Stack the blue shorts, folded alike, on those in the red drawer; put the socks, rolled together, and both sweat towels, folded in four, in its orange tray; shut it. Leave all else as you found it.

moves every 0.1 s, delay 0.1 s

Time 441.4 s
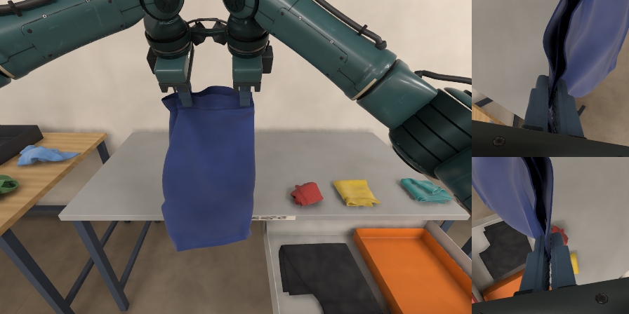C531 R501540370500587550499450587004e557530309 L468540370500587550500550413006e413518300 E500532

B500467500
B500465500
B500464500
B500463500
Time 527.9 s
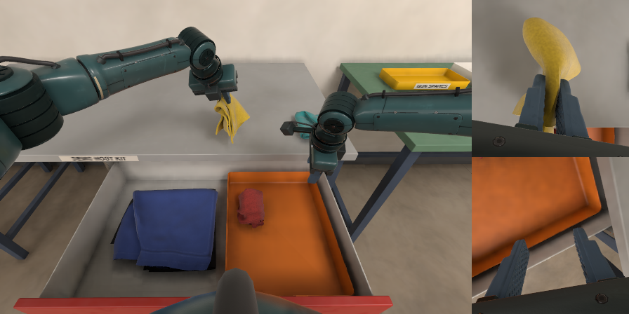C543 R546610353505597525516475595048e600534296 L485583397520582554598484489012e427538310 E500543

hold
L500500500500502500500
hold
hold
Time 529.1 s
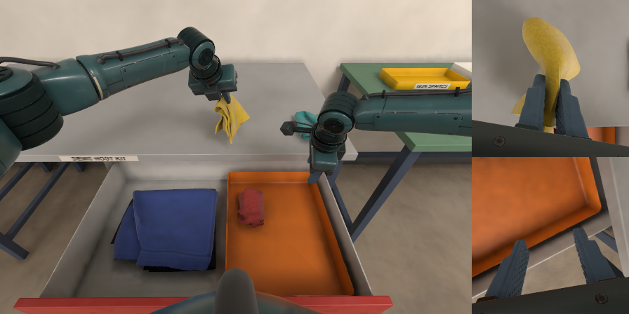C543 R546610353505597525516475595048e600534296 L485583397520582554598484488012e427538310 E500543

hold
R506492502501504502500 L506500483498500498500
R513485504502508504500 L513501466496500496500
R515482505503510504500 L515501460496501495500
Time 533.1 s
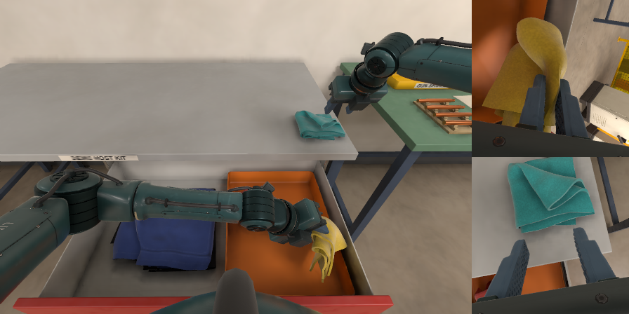C543 R567584387500585553600500501048e604531293 L545623318573566518567426500012e431575302 E500543

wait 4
L501505500500500493500
L501510500500499488500
L499512500500499486500
L498511501500499486500
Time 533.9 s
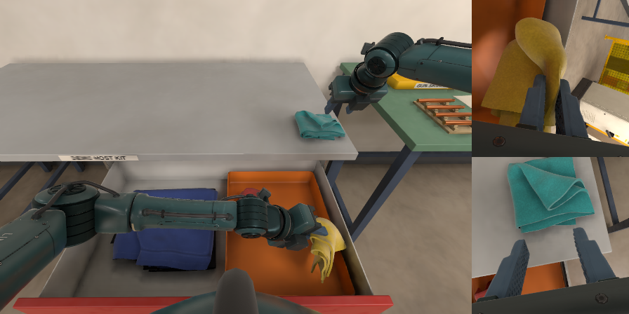C543 R567584387500585553600500501048e604531293 L545627317581555518556417500012e428582298 E500543

L496510500500499487500
L495510500500500489500
L494511501500500493500
L493513500
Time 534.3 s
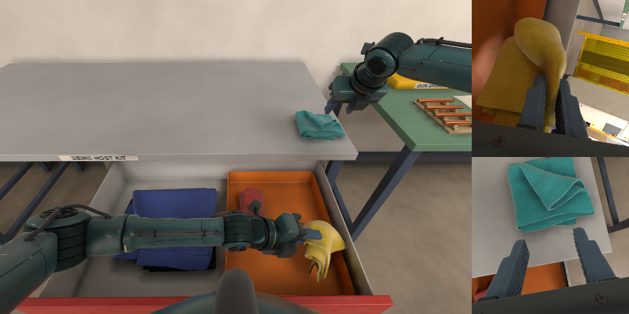C543 R567584387500585553600500501048e604531293 L543632318588543519544410500012e424588292 E500543

L491513499
L490511499
L489510500
L488508500500500501500
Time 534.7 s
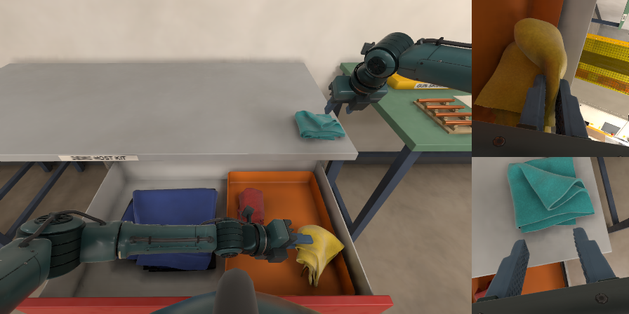C543 R567584387500585553600500501048e604531293 L538638317588543519544410500012e422589291 E500543

L487507499500500503500
L486506499500500504500
L486505499500500504500
L485505500499500505500
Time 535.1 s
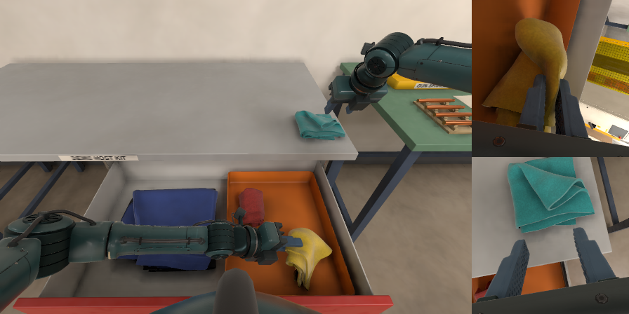C543 R567584387500585553600500501048e604531293 L532640317585548519549413500012e417588291 E500543

L484504500499500505500
L484503500500500505500e491488505
L490502500500500504500e495491504
hold
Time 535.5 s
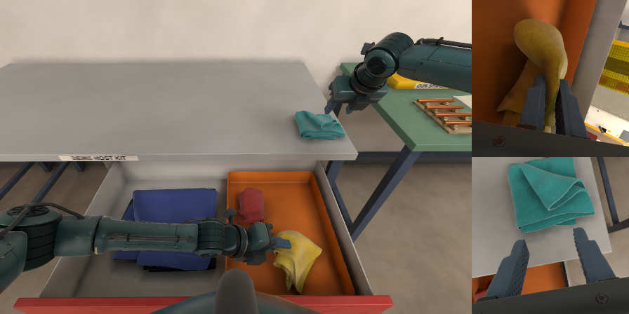C542 R567585387500585553600500501048e604531293 L526641317582554519555416501012e414584292 E500543

hold
hold
hold
L500500500500500501500
L499501500
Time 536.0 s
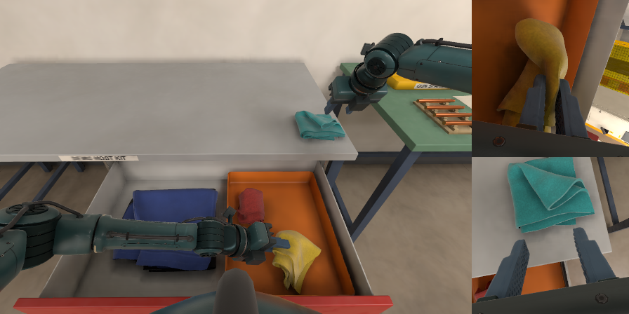C543 R567585387500585553600500501048e604531293 L526642317582554519555417501012e414584292 E500543

L493502500500499505500
L485504500500497509500
L483505500500496510500
L483506500500496511500
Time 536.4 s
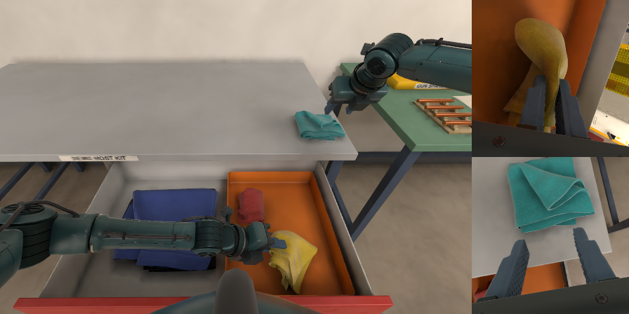C543 R567585387500585553600500501048e604531293 L522643317576561521562422503012e411584291 E500543

L484506501500496511500
L485507501500497511500
L485508500500498512500
L485507500499499513500
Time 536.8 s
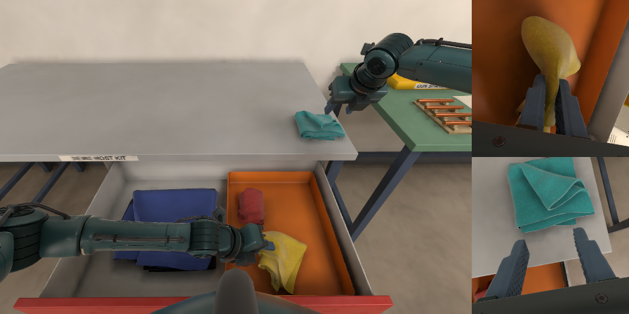C542 R567585387500585553600500501048e604531293 L515645317564573525574433506012e410582291 E500543

L486508500499500513500
L487508501499501513500
L487508501499501513500e508489511
L487508500499501513500e509489511
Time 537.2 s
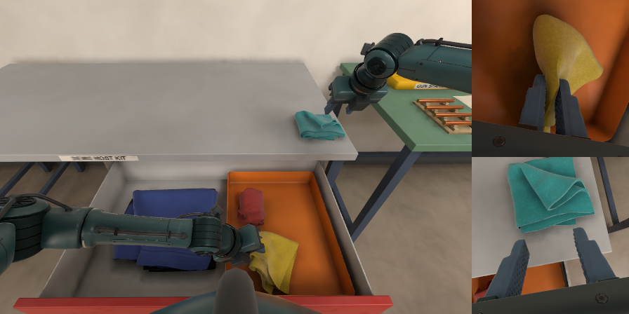C542 R567585387500585553600500501048e604531293 L508649317550584523585448507012e412578295 E500543

L488508500499501514500
L489507500499502514500
L488507500500503513500
L488507499500504512500
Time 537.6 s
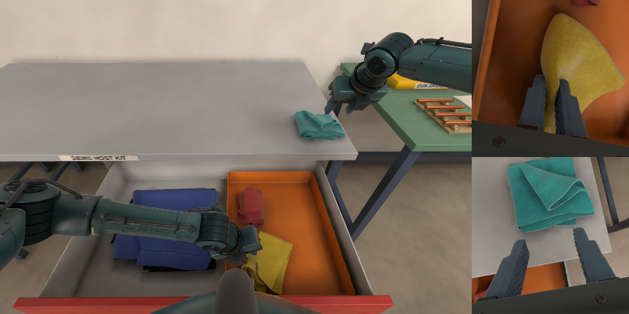C543 R567584387500585553600500501048e604531293 L503652317533592521594465506012e416575299 E500543

L489507499499504513500
L490506500500504513500
L493504500500502508500
hold
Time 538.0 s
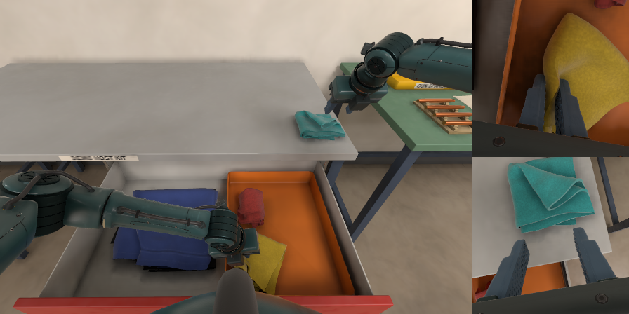C542 R566584387500585553600500501048e604531293 L498654317517597519598482501012e420573301 E500543

L499501500500500502500
hold
hold
L500501500500496501500
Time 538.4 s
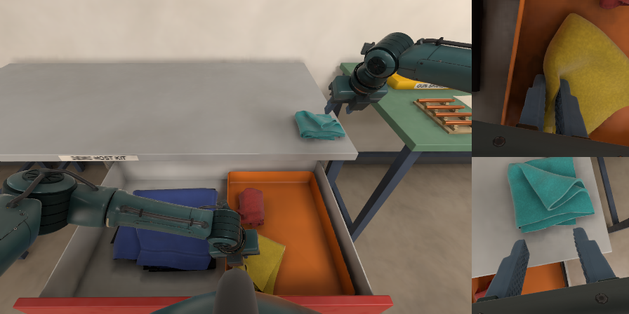C542 R566584387500585553600500501048e604531293 L498654317516597519599483501012e421573301 E500543

L501501501501491501500
L502501502502489502500e507503500
L502500502502488502500
L502500502501488502500
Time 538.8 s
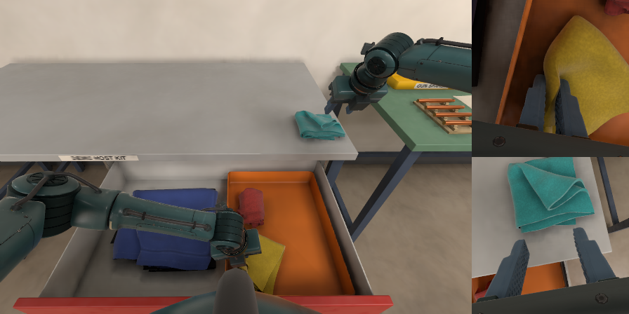C542 R567585387500585553600500501048e604531293 L499655317512597523598484513012e423575301 E500543

L501500502501488501500
L502500502501489501500
L502500501502489501500
L501500501502488501500
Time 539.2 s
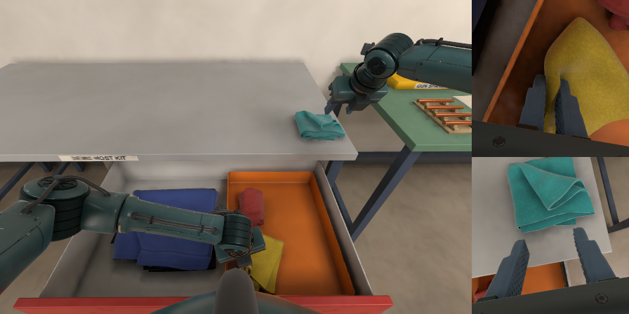C542 R567585387500585553600500501048e604531293 L500654318506596527595486529012e426577300 E500543

L501500502501489501500e508502500
L501500501501493501500
hold
hold
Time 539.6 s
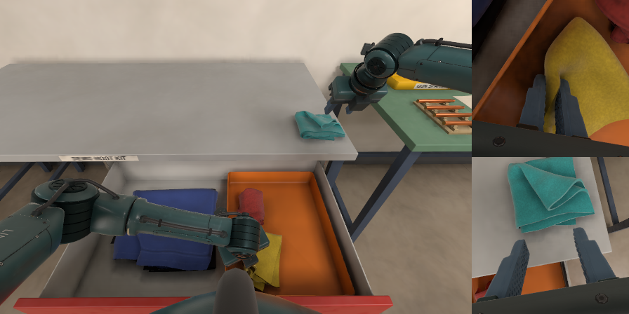C542 R567585387500585553600500501048e604531293 L500654319502596529590486540012e429578300 E500543

L500501500499499500500
hold
hold
L500500500501502496500
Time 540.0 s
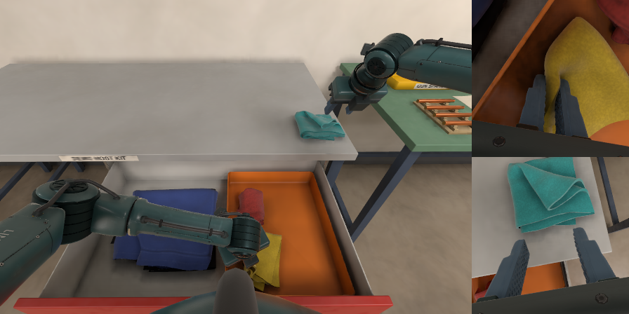C542 R567585387500585553600500501048e604531293 L500655319501596529590486541012e429578300 E500543

L500500500503504493500
L500501500503504491500
L501501500503504491500
L501500500503505491500
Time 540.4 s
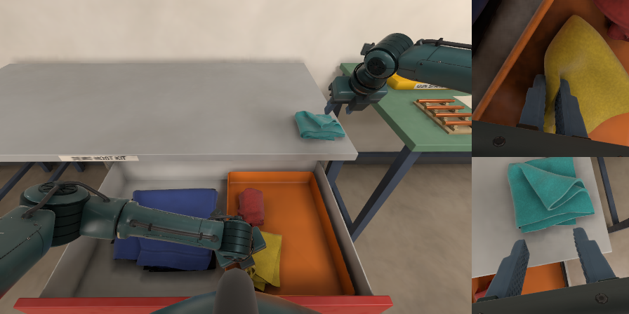C542 R567585387500585553600500501048e604531293 L500655318513594532591476535011e422579298 E500543

L501500500503505490500
L500500500503505490500
L501499500503505491500
L501499500503505491500e484500494
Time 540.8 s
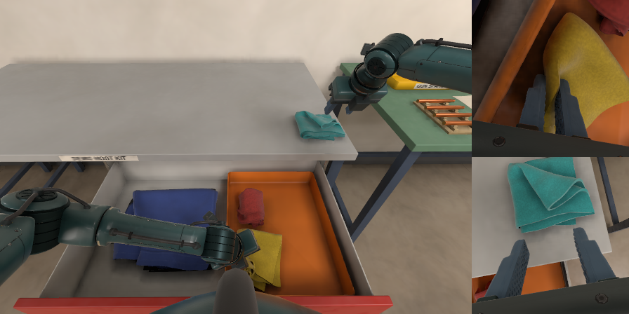C543 R567585387500585553600500501048e604531293 L500655318528590534589463527011e415580295 E500543

L500500499503506491500
hold
L500500499502502497500
hold
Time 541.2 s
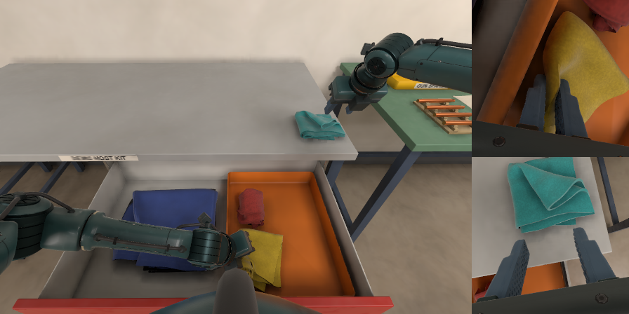C543 R567585387500585553600500501048e604531293 L500654318537586534586454521011e411580294 E500543

hold
hold
L500498498502502498525
L500496498503503498500
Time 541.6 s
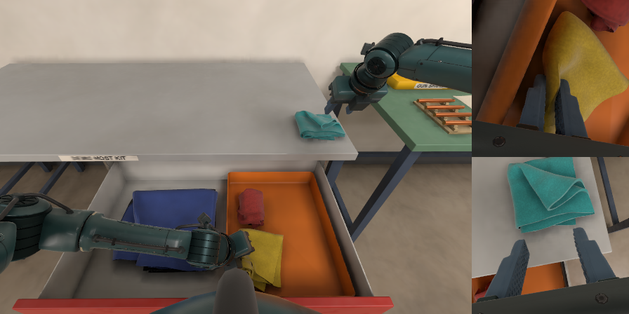C543 R567585387500585553600500501048e604531293 L500654318538586535586453521018e410580294 E500543

hold
L500499498
hold
hold
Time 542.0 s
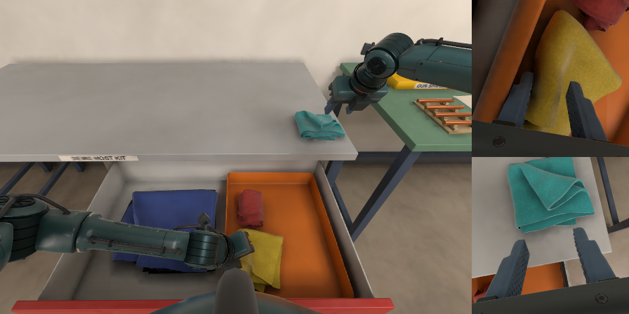C543 R567585387500585553600500501048e604531293 L500653318539585536586452519036e410580293 E500543

hold
L497495498500501500500
L495489497499502501500
L493484499499503501500e493485506
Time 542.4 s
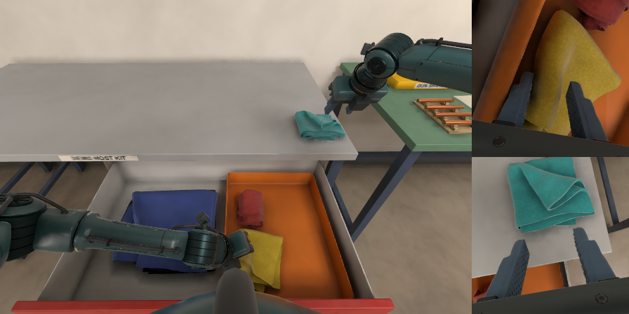C543 R567585387500585553600500501048e604531293 L499651317539585534586453518036e409578294 E500543

L492482500499502502500e493482507
L491480500499502502500
L490479500499503502500
L488476502500504504500
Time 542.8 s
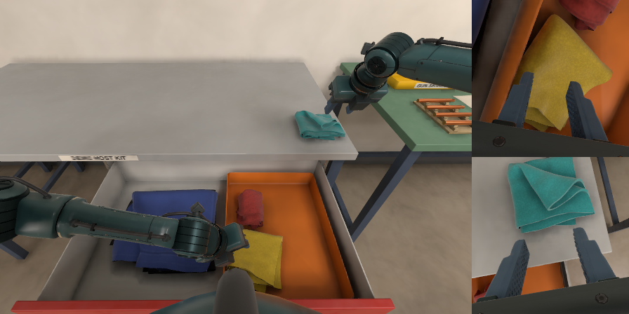C542 R567584387500585553600500501048e604531293 L495642317538587532588455515036e404570296 E500543

L485473503501505505500
L482469505501506505500e486469503
L479467507500506506500e485465502
L478466507500506506500e483467498
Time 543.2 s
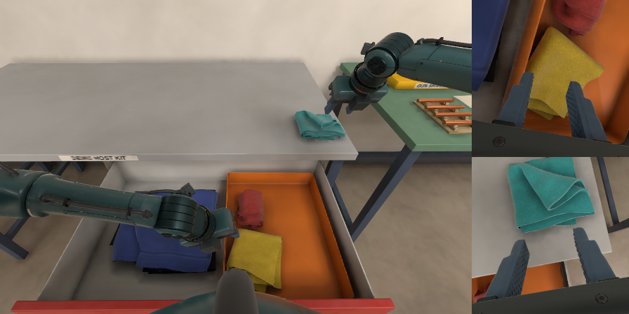C542 R567584387500585553600500501048e604531293 L488628319534589529593463507036e398557297 E500543

L477467507501506505500e482469494
L474469507502506506500e481471491
L472472507502507506500e481473488
L471474507503507506500
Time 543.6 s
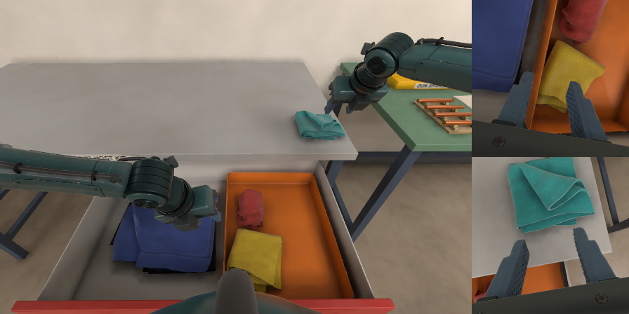C543 R567585387500585553600500501048e604531293 L476614322529591528595470497036e390544293 E500543

L468474507504507507500
L464475507504508507500
L465478506504507506500
L478487504502504504500
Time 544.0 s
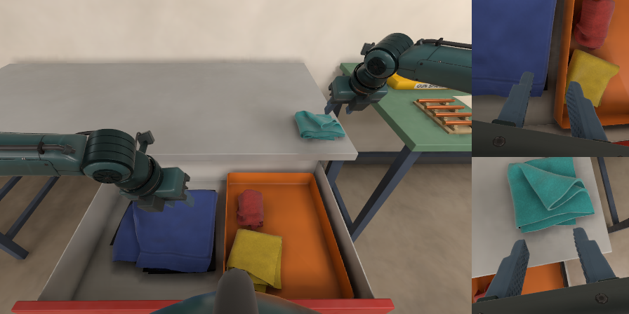C542 R567585387500585553600500501048e604531293 L461603325524592531597480485036e380537283 E500543

hold
L500500501
hold
R498501501500500500506
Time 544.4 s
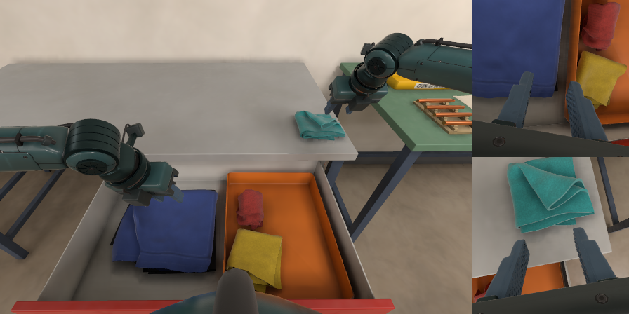C543 R567585387500585553600500501048e604531293 L459602325523592531597482484036e379536282 E500543

R490509509500500497500
R483517518500500494500
R481519521500500493500
R483518519501500493500
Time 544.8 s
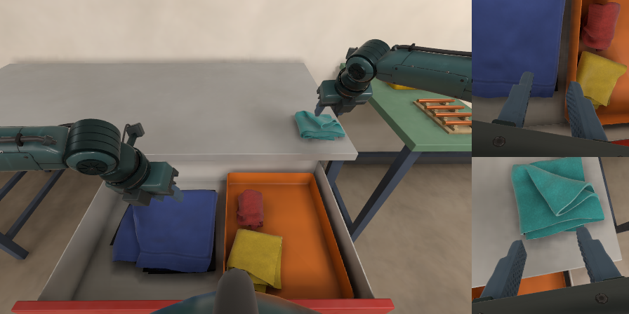C543 R560591394507585553600491501054e595533300 L460602325523592531597482484036e379536282 E500543

R487518517501500493500
R490517515501500493500
R493517513500500495500
R495516512
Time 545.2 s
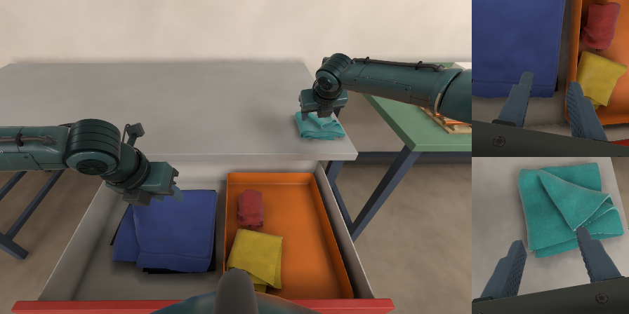C543 R556598400514584553599483501054e583538306 L460602325523592531597482484036e379536282 E500543

R495516511
R496516510
R497516509e485508505
R499514507
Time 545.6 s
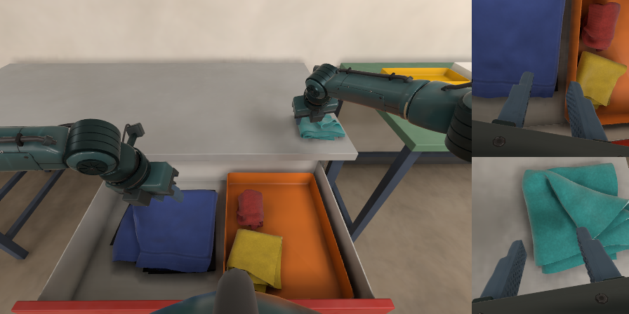C542 R554606404514584553598483501054e576543309 L460602325523592531597482484036e379536282 E500543

R499507504
hold
hold
hold
R501504500
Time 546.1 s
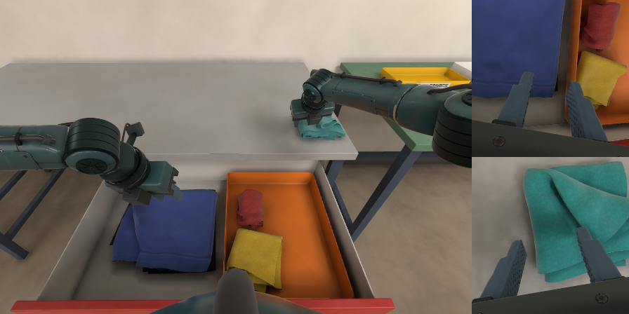C542 R554607405514584553598483501054e575544309 L460602325523592531597482484036e379536282 E500543

R501508500
R500510500
R499508500
R500504500
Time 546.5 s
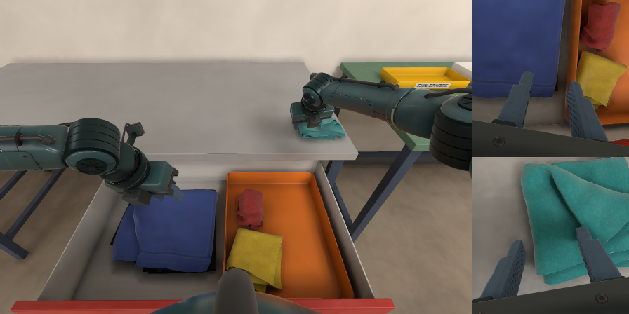C543 R554611405514584553598483501054e574546309 L460602325523592531597482484036e379536282 E500543

hold
hold
R500502500
R500505500
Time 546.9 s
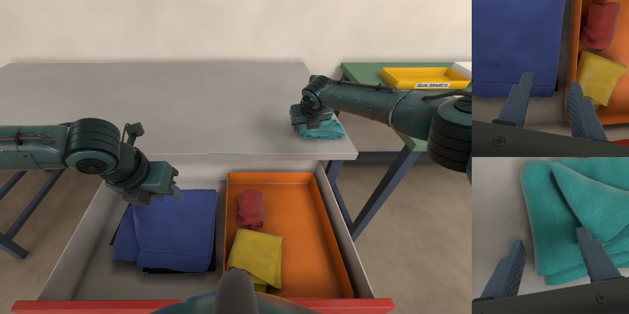C542 R554611405514584553598483501054e574546309 L460602325523592531597482484036e379536282 E500543

R500508500
R500508499
R500507499
R500506500
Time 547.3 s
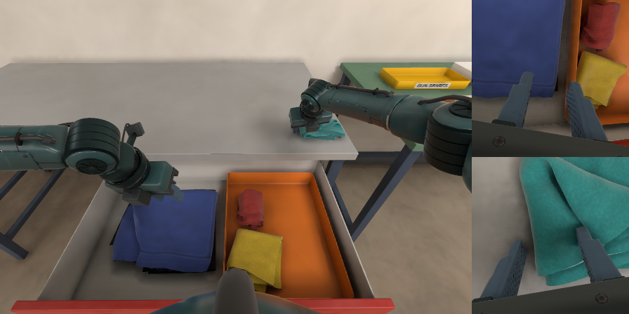C542 R554614405514583553598483501054e573548309 L460602325523592531597482484036e379536282 E500543

R500505500
hold
hold
hold
hold
L500500501
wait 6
R500504500500500500476
hold
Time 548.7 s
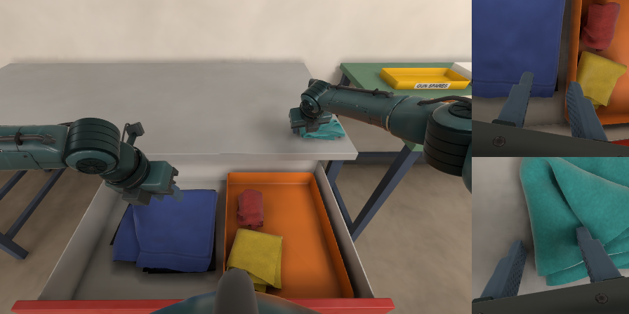C542 R554614406514583554598483501054e574548309 L459602325523592531597482484036e379536282 E500543

hold
hold
hold
R498505499499499501497
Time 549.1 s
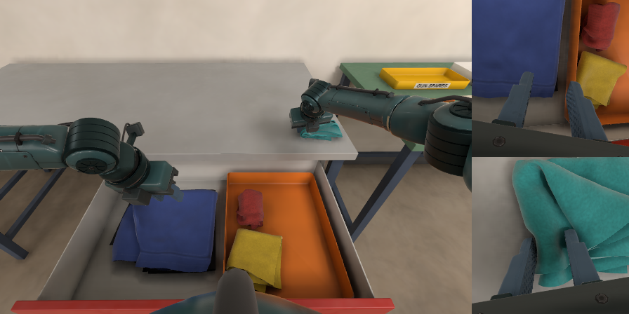C542 R555614406515583554598482501031e574548309 L459602325523592531597482484036e379536282 E500543

hold
hold
R498504499499500501500
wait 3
R498505499
hold
hold
R498505499499500501490
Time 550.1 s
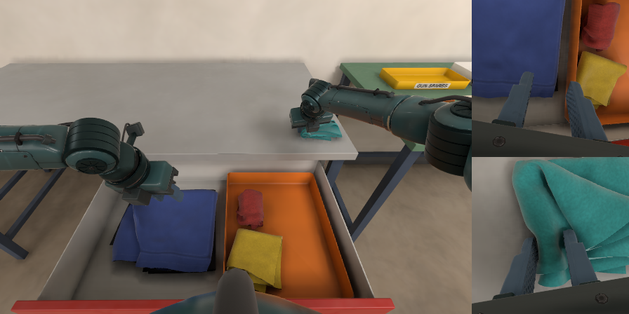C542 R555613406515583554598482501029e574547309 L459602325523592531597482484036e379536282 E500543

R498505499499500501490
R498504499499500501490
R497505500499499501490
R497505500499499501491
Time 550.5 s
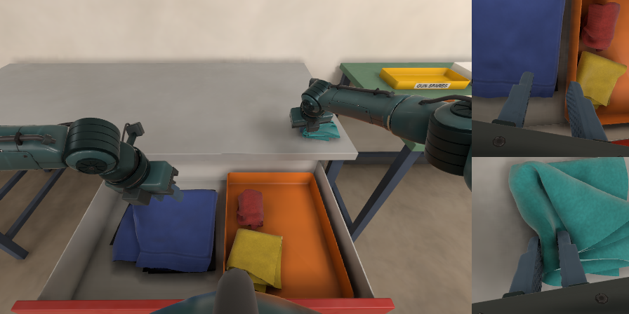C542 R555613406515583554598482501014e574547309 L459602325523592531597482484036e379536282 E500543

R498505499499500501493
R498505499499500501494
R498505499499500501494
R498505499499500501494
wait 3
R498504499
hold
hold
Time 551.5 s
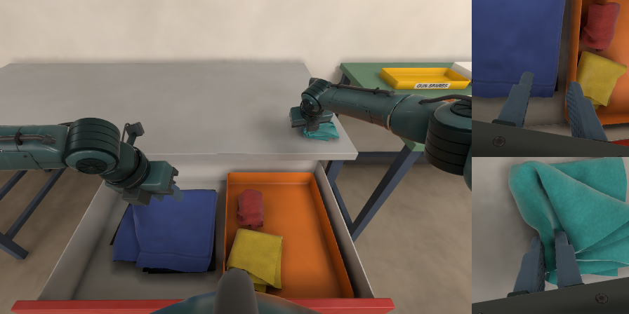C542 R554613406515583554598482501011e574547309 L459602325523592531597482484036e379536282 E500543

hold
R499499499
R500493499
R501488499
R501485499500499501500
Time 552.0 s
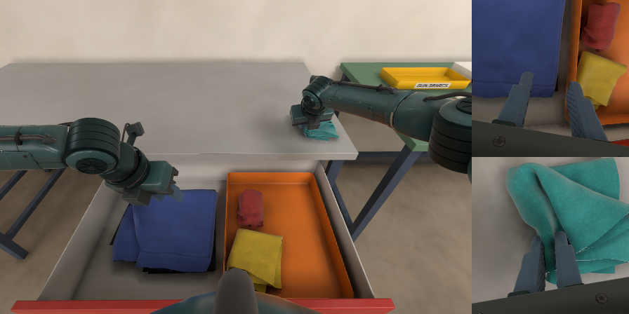C543 R555610405514584553598483501011e575545309 L459602325523592531597482484036e379536282 E500543

R500482498500499503500
R500481498499500506500
R500481496498500509500
R499479494498500511500
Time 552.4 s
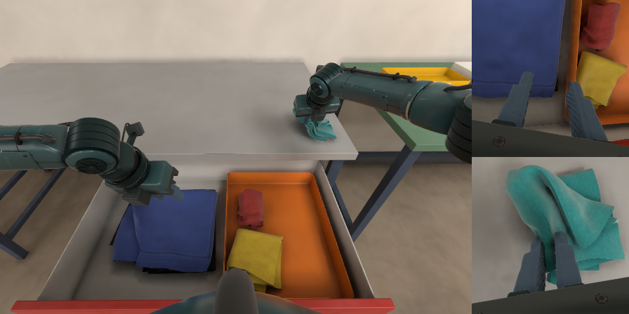C543 R555602404507585552600491502011e580542307 L459602325523592531597482484036e379536282 E500543

R498477492498500512500
R498476490497499512500e518489491
R499475488497499513500
R499474487498500513500
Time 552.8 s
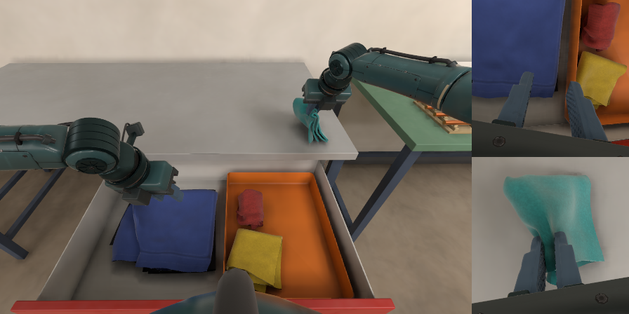C543 R554591399491587549600509502011e588537304 L459602325523592531597482484036e379536282 E500543

R499472486498500512500
R498472485498500512500
R498483491498500508500
R500495498
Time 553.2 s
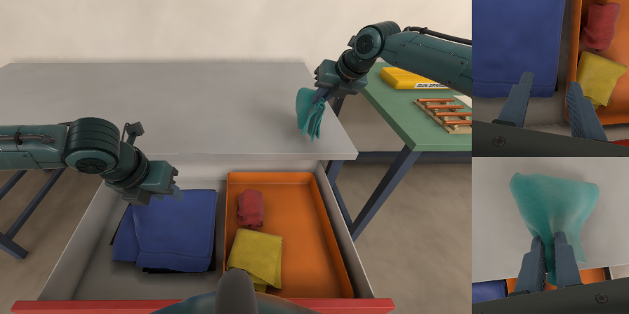C542 R553580394478586547597524502011e596535300 L459602325523592531597482484036e379536282 E500543

hold
hold
hold
hold
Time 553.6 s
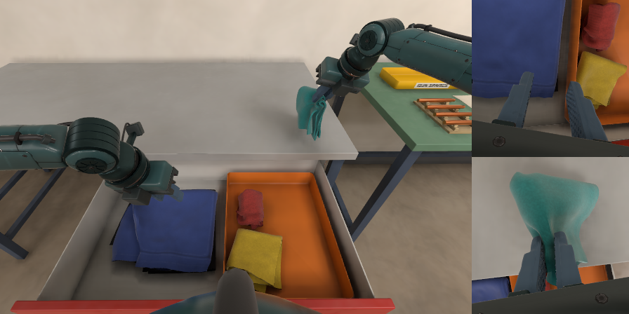C542 R554580394478586546597524502011e595535300 L459602325523592531597482484036e379536282 E500543

R499500499500500501500
R499500499
hold
hold
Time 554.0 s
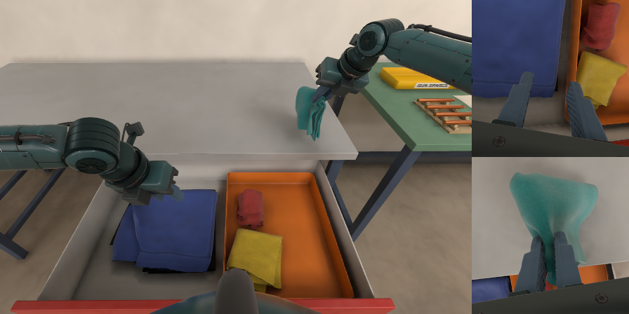C542 R553580394477586546597525502011e596535300 L459602325523592531597482484036e379536282 E500543

hold
hold
hold
hold
